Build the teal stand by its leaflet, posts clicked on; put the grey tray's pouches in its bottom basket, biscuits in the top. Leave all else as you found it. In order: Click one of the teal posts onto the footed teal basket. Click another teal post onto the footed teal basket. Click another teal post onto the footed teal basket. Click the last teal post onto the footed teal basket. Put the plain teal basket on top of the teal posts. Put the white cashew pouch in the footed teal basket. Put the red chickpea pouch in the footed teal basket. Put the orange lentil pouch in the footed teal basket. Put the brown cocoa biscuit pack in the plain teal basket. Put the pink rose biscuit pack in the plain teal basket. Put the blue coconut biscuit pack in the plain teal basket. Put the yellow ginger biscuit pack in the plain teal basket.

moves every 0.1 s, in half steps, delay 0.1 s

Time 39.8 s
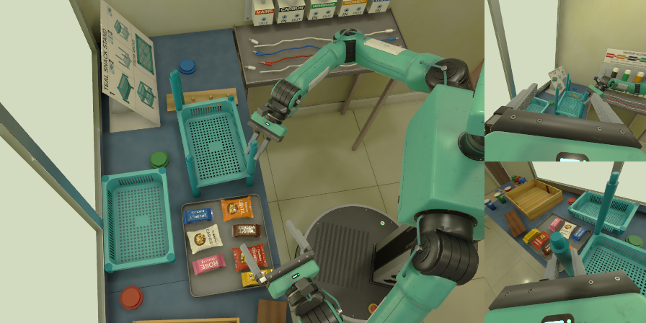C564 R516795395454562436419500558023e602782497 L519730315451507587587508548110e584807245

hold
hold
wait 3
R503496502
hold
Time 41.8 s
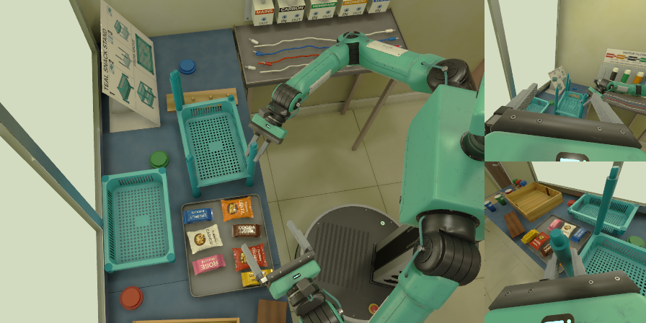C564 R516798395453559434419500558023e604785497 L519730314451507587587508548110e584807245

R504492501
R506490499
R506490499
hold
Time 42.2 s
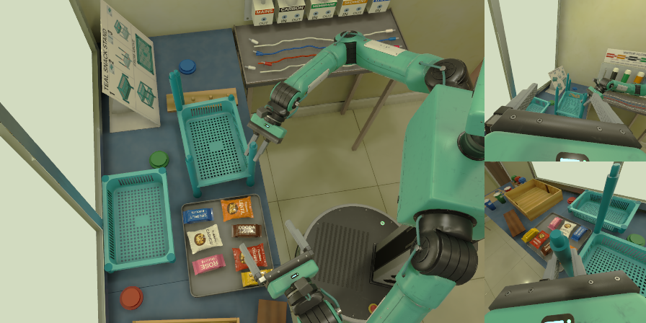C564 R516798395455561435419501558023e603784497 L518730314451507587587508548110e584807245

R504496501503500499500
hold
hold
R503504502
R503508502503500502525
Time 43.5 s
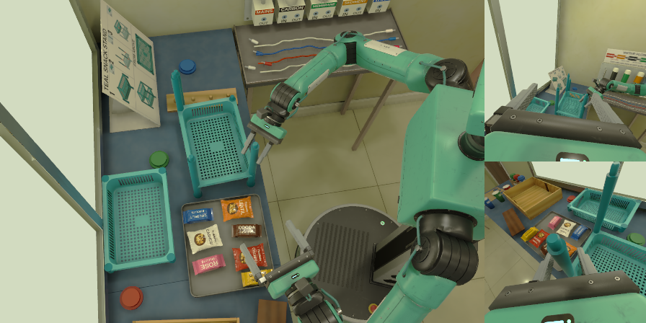C564 R516798395455562436419501558048e603784497 L519730314451507587587508548110e584807245

R513490514e507486515
R520480531
R525468556500504500500
R523466576500508500500
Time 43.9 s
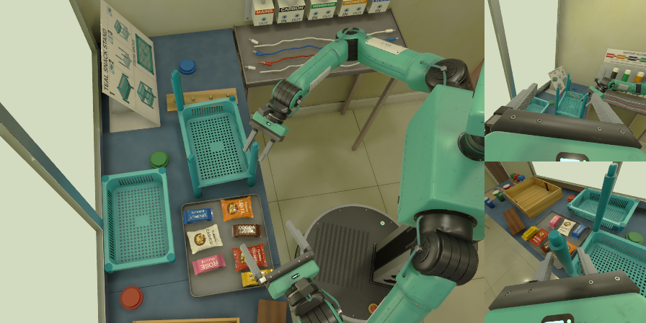C564 R518796399455562436419501558048e607780502 L519730314451507587587508548110e584807245

R503474594502514501500
R480488603499520502500
R461496602500524500500
R451500600500526500500
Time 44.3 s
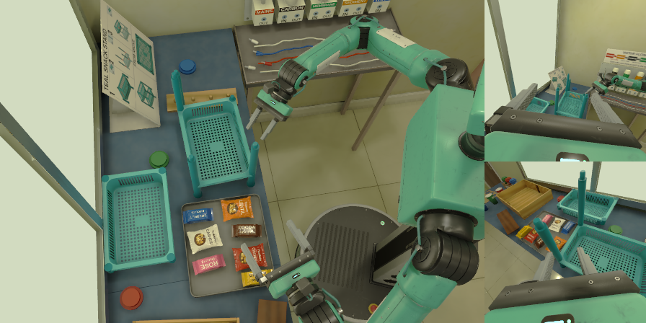C564 R517792419447562442426500567048e617775510 L519729315451507587587508548110e584807245

R440500595500526500500
R433500587500526500500
R427500581502526501500
R423500580501526503500
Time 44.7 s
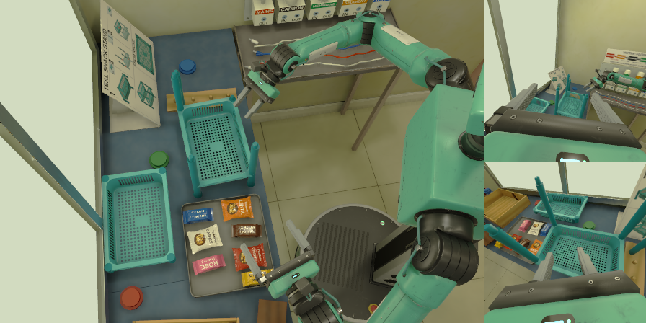C564 R504792439438562453440500580048e617774510 L519729315451507587587508548110e584807245

R421498579501526503500
R421498579502526501500
R421498576502526501500e459494482
R422498578500526500500e458492481
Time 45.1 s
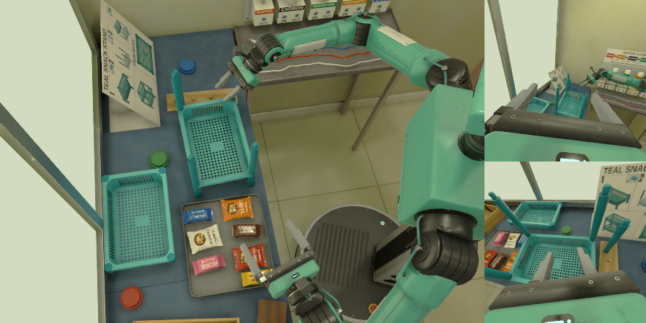C564 R487792455430562465455500590048e610774507 L519730315451507587587508548110e584807245

R422498578499526502500e454492478
R422498578501526503500
R427500574502524501500
R435498567502522501500
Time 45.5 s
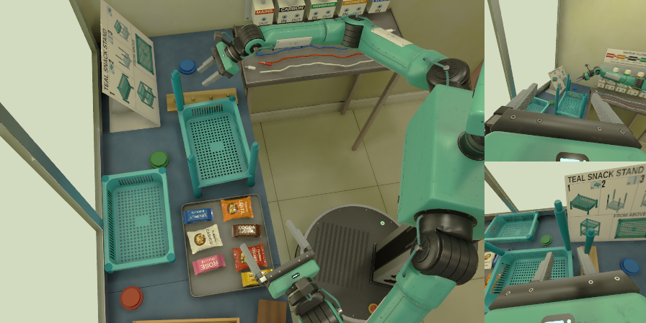C564 R470793472424562479472500596048e601772503 L519730315451507587587508548110e584807245

R450498551502518501500
R466498535502514501500
R484496516
hold
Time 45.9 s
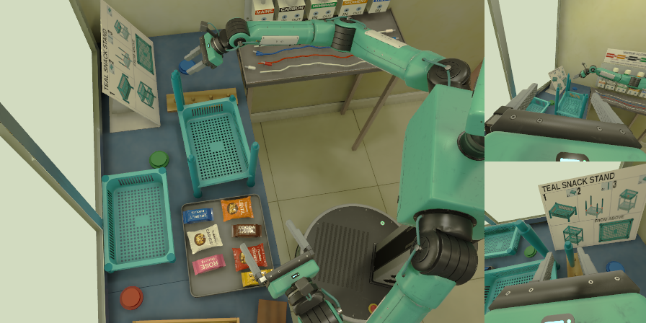C564 R460793482422562488484499599048e595770499 L519730315451507587587508548110e584807245

hold
hold
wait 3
R503500499
hold
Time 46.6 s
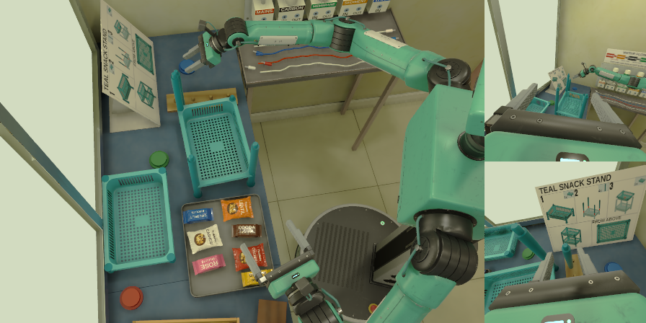C564 R460793482422561488484499599048e595770499 L519730315451507587587508548110e584807245

hold
hold
R497512498
R489528498
R481548496
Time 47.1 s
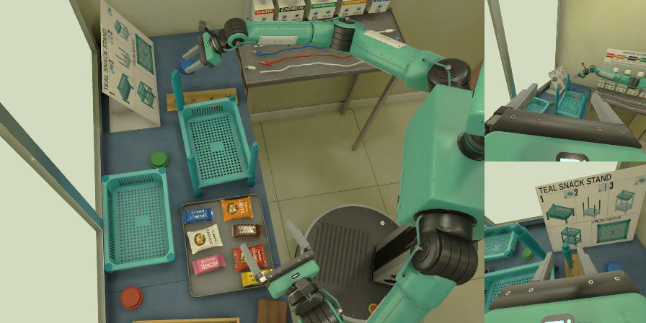C564 R459796482422562488484499599048e594772498 L519729315451507587587508548110e584807245

R473560496497500501500
R471568492
R472566495
R476560496
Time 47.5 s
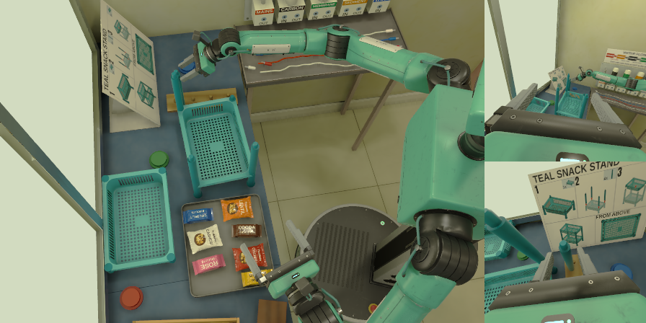C564 R453808481422561487483500599048e589776491 L519730315451507587587508548110e584807245

R480552498
R483542496
R488528496
R496514499
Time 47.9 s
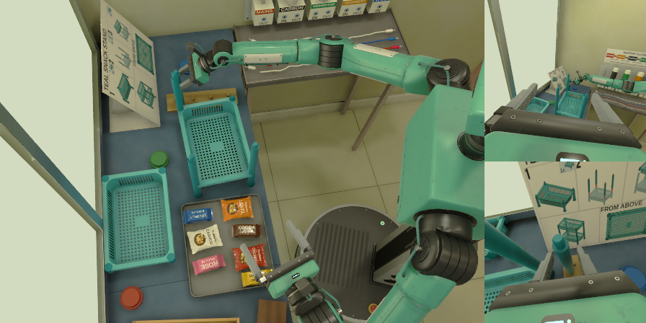C564 R448819480422561487483500599048e585778484 L519730314451507587587508548110e584807245

hold
hold
R504496501500500500460
R503496499500500500460
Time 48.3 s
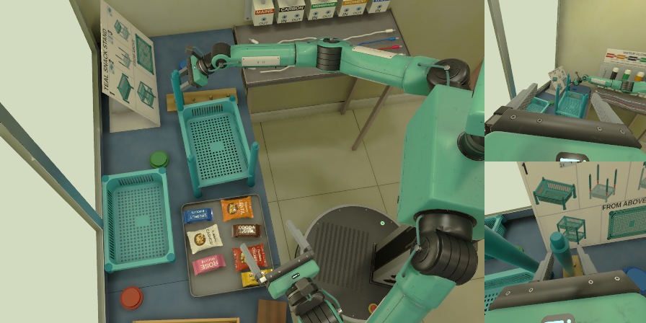C564 R448820480422561487484500599044e584778484 L519730314451507587587508548110e584807245

R502496501500500500467
hold
hold
hold
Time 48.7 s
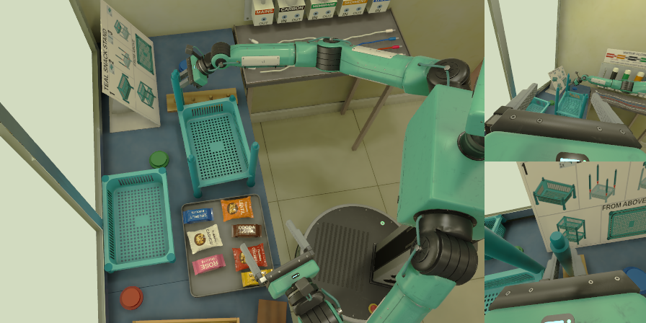C564 R448820480422561487483500599023e584778484 L519730314451507587587508548110e584807245

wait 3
R503478499
R504456498
R504432498
R506418499
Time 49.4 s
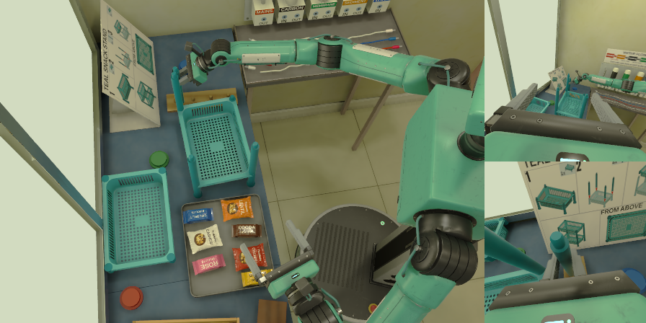C564 R448813480422561487484500599023e585776486 L519730315451507587587508548110e584807245

R509400501
R520396499500498500500
R550414501500492500500
R583442503500486500500
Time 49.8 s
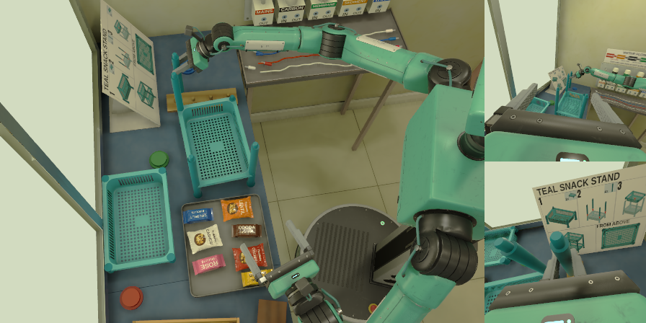C564 R455792480423562485481499598023e588769494 L518730314451507587587508548110e584807245

R602466507500484500500
R610484506500482500500
R614492503500482500500
R613494502498482499500
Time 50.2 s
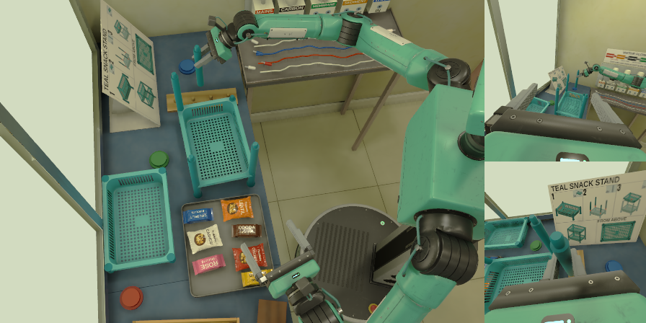C564 R477788481425562476469499595023e607769507 L519729315451507587587508548110e584807245

R608492502498482499500
R600492503500484500500
R577496502500488500500
R552496502500492500500
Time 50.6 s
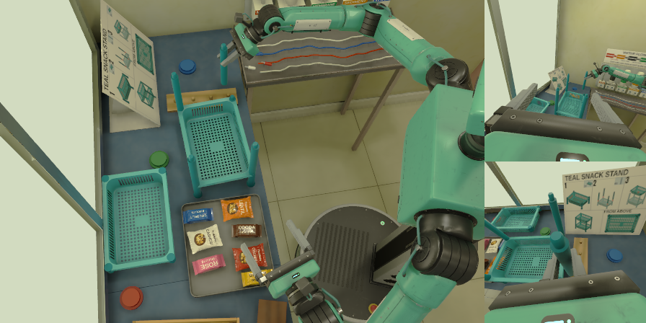C564 R494787482427562470461499592023e625768516 L519729315451507587587508548110e584807245

R527498499498494499500
hold
hold
hold
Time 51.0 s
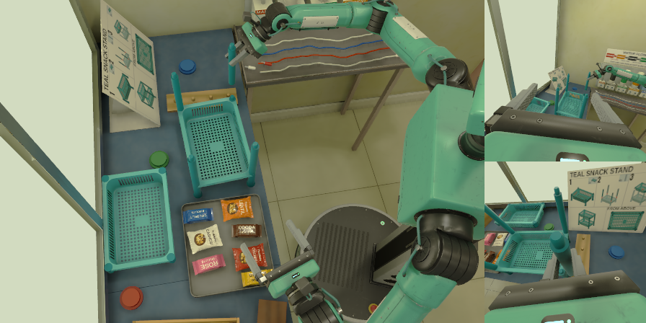C564 R497787482429562467458500591023e627767517 L519730315451507587587508548110e584807245

hold
R504500483
R505506465
R507512451499500502500
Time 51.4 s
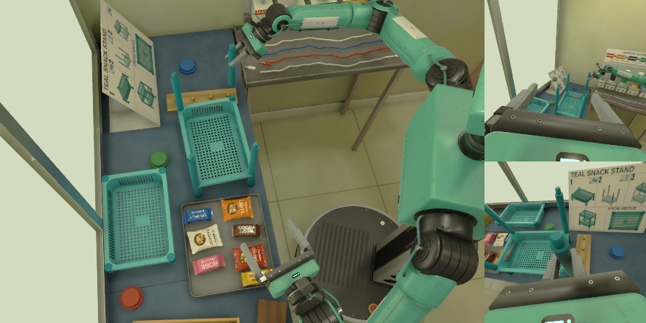C564 R498788478428562467459500591023e627767516 L519729315451507587587508548110e584807245

R505518450
R505526467
R502530487
R503526499
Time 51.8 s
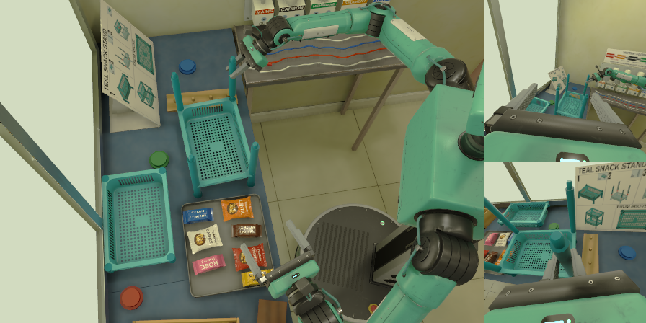C564 R498793471428561467458500591023e627770515 L519730315451507587587508548110e584807245

R502520501
hold
R503504499
hold
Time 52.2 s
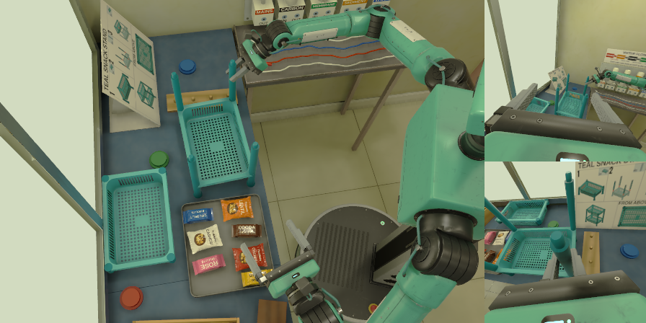C564 R498796472428561467458500591023e627771515 L519729315451507587587508548110e584807245

hold
R503510499
R503522499
R503530499
R502530501
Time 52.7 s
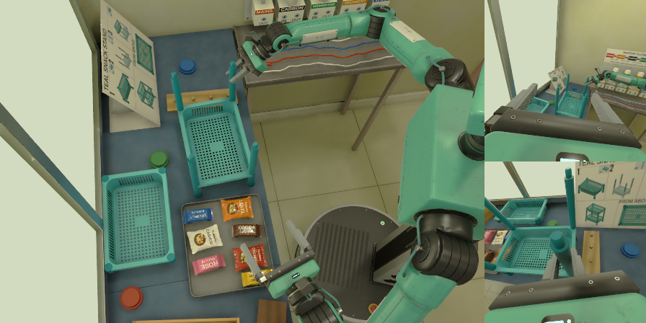C564 R498798471428561467458500591023e627772515 L519729315451507587587508548110e584807245

R500540500
R500550500
R501552503
R501550503
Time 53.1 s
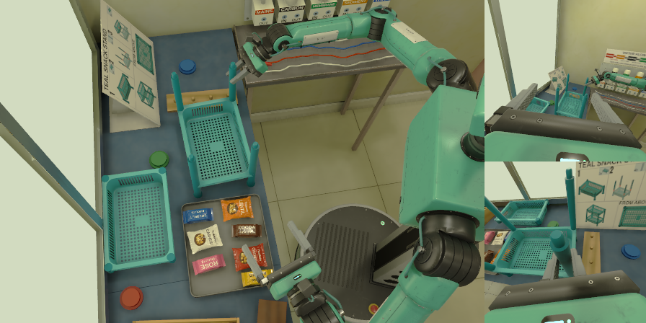C564 R498798471426558466458500591023e628773514 L520729314451507587587508548110e584807245

R502536501
R502520501
R502506501
R502494501
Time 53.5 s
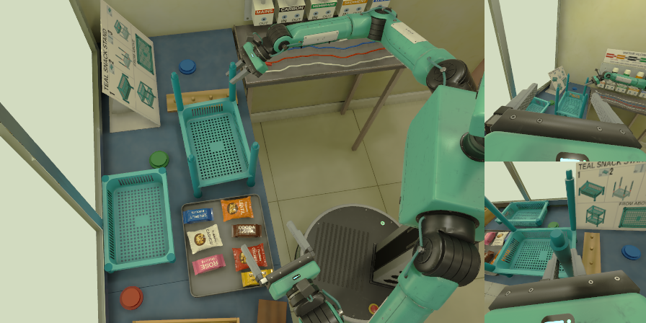C564 R498798471427559466458500591023e628773514 L519730315451507587587508548110e584807245

R502490501
hold
hold
hold
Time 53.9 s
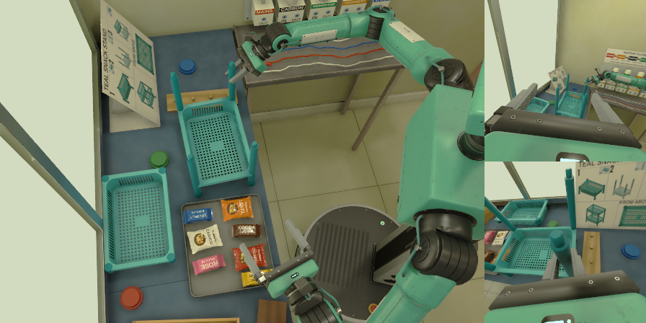C564 R498798471428561466458500591023e627772515 L518730315451508587587508548110e584807245

R504496501
hold
L503500499500500500460
R503502499 L495510504498502499460
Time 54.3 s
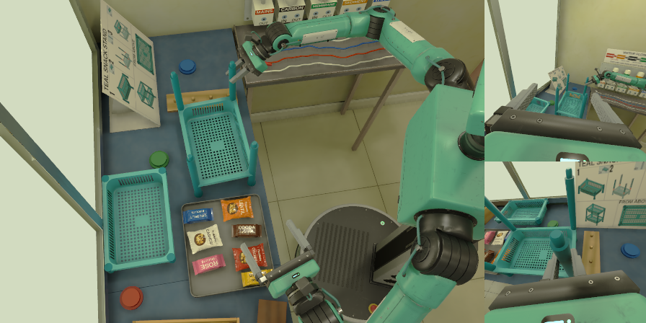C564 R498797472428561467458500591023e627772515 L519729315451507587587508548110e584807245

R503508499501500498525 L483524510496502499460
R503508499 L466542521492504497461
L454560529487506494500
R509494504 L442574535486506493500
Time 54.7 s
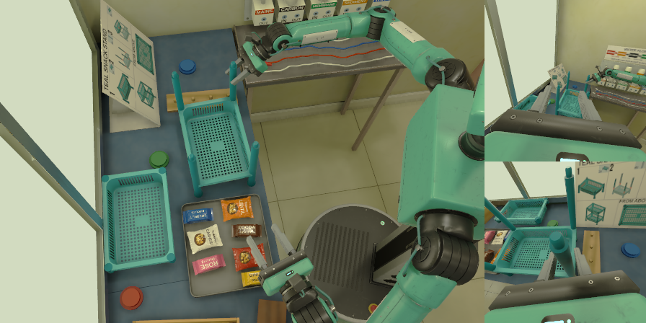C564 R498799472428561467458500591048e627773514 L514736318454512588589508546045e583807246

R523486509 L441576537486506493500
R541474521 L441578537486508493500e476500520
R553468536 L442578538486508493500e471500524
R552470555 L441578540483508493500e469498524
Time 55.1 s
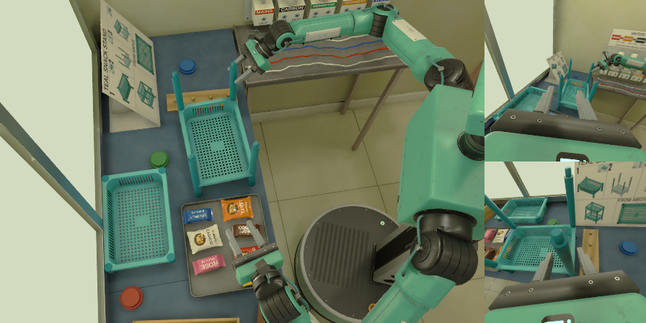C564 R504795475428561467459500591048e635768518 L500753326460524588591508540045e579808249

R545480572 L440580538483506493500e463496526
R532488580 L438580537483506493500e462496527
R526496579 L436582536484506491500e460494533
R517496563 L436578536486508493500e458492537
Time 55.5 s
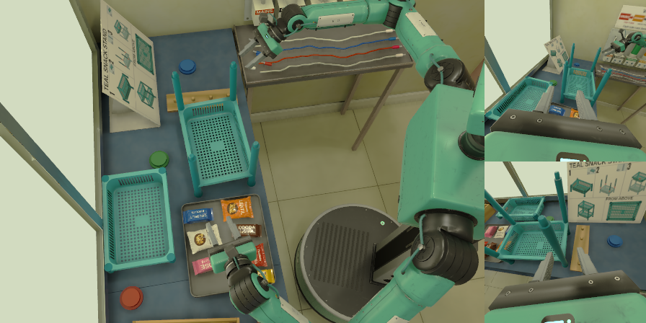C564 R512792490428561467458500591048e645762521 L487770334466536587594507534045e571807255

R514498543 L439578536485508494500e457492538
R509500523 L439578536483506493500e453492543
L439576536484506491500
L439578536486506493500
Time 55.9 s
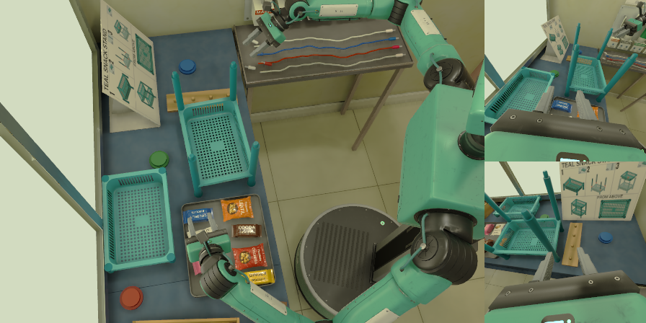C564 R514792498428561467458501591048e647761522 L474787343473548584596505527045e562805264

L439578536485506494500
L440578534485508494500
L439578536483508493500
L440576534485506494500
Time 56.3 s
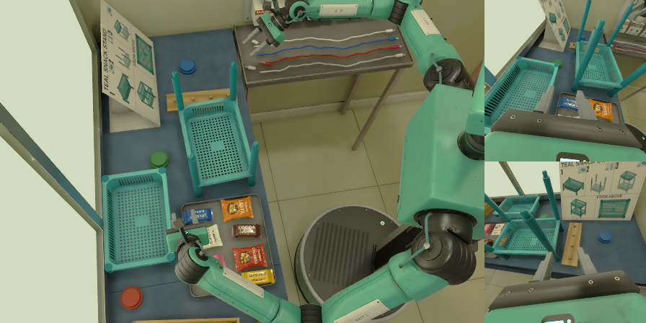C564 R514792498428561467458501591048e647761522 L461805350481558579598503521045e552800275

L444570532486506493500
L454556524489504495500e460472565
L469538517492502497500
L484520509496500499500
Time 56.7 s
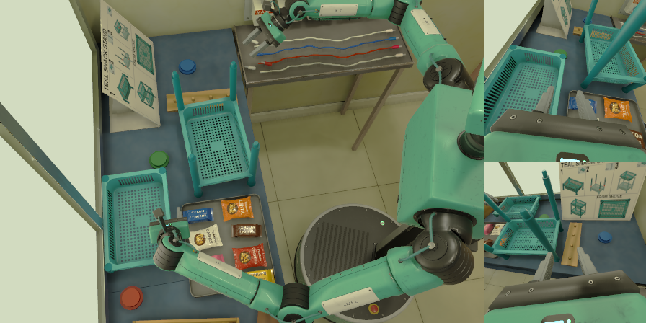C564 R514792498428561467458501591048e647761522 L449819357488566574599500516045e544795287

L496504499497500501500
R502496497
hold
hold
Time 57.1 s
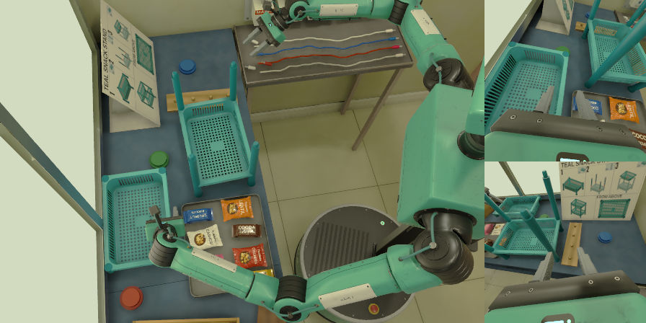C564 R514792498428561467458501591048e647761522 L448820358488567573599500516045e543794288

hold
hold
hold
R501496496 L502496497
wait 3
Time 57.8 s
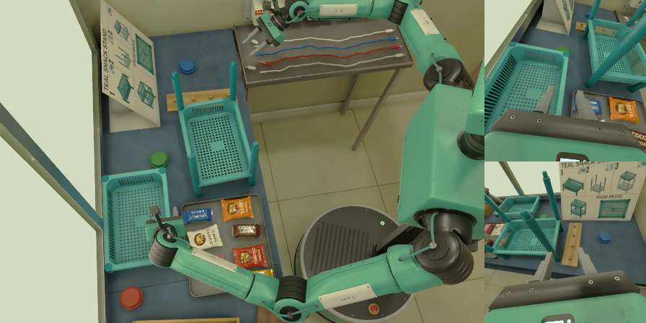C564 R514792498428561467458501591048e647761522 L448820357488567573599500516045e543794288

L499512509
L495530521
L491548535
L488560538500498500500
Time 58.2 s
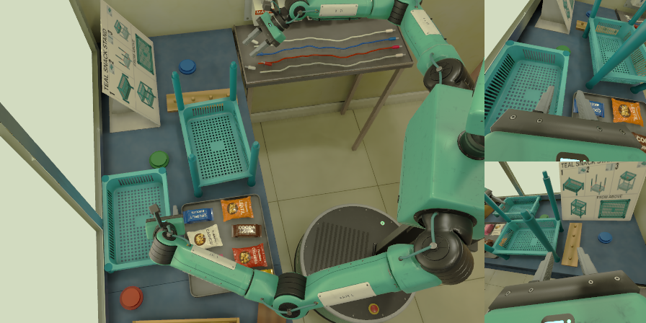C564 R514792498428561467458501591048e647761522 L447828363488567573599500516045e542794292

L493564532
L498560520
L499550512
L500538507
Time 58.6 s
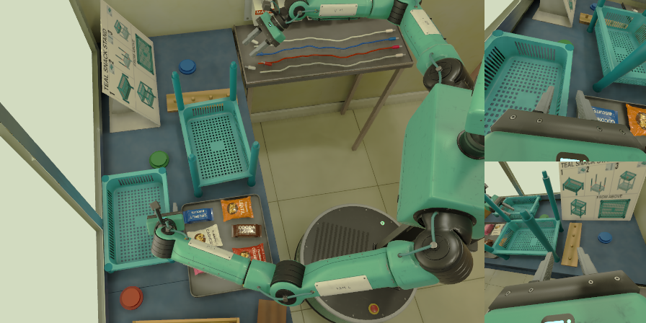C564 R514792498428561467458501591048e647761522 L446840367488567573599500517045e542794299

L502520501
hold
L502498497
L502498497500500500465
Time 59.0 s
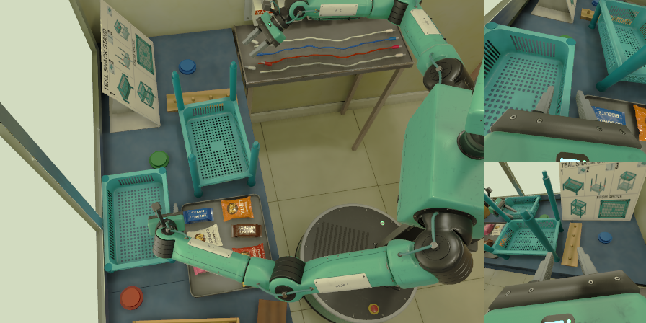C564 R514792498428561467458501591048e647761522 L446842368488567573599500517045e542794301

hold
hold
hold
hold
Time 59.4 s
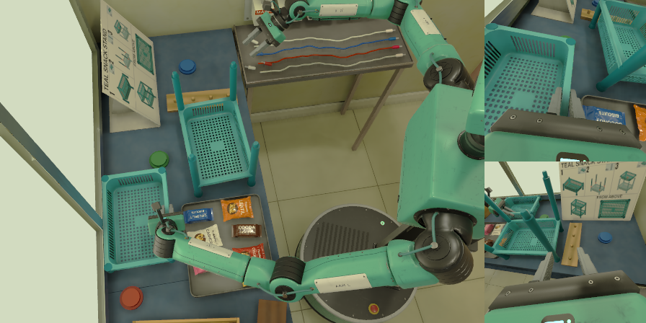C564 R514792498428561467458501591048e647761522 L446841368487567573599501517015e542794300

L502500497
hold
hold
L502480497
L504456498499500497500
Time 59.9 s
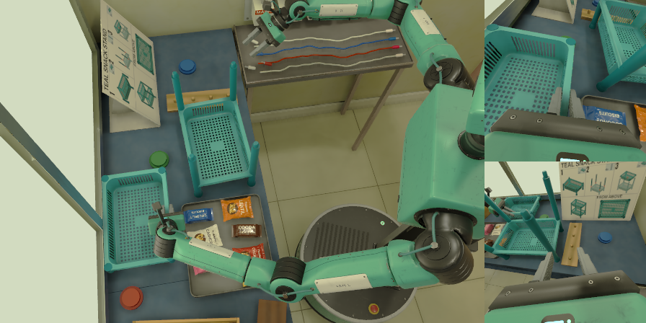C564 R514792498428561467458501591048e647761522 L446840368487567573599501517015e542794300

L506428499e494490491
L508406503e496492488
L515392506501500503500e496490481
L519388511502498504500e495490482
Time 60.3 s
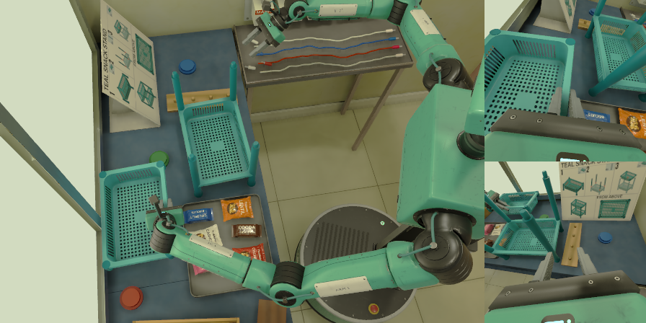C564 R514792498428561467458501591048e647761522 L447823369487568572598500518015e541793296

L521388512
L521392512501498503500
L521390515499500504500
L521390515499500504500
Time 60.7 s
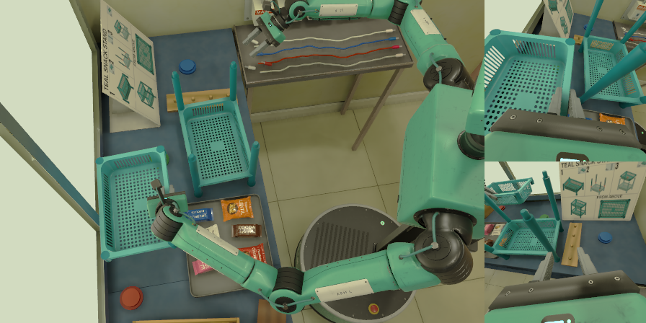C564 R514792498428561467458501591048e647761522 L451801372485568572598502519015e540790292

L521390512e482470505
L521390512501498503500e480468511
L521390515502498504500e479466512
L523390516501498506500
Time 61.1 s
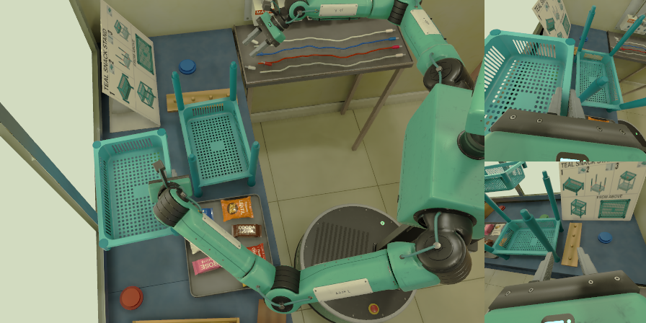C564 R514792498428561467458501591048e647761522 L455778375483567572598503521015e536783293

L531398522
L544408531499498504500
L557434544
L562462548501498503500e499504526
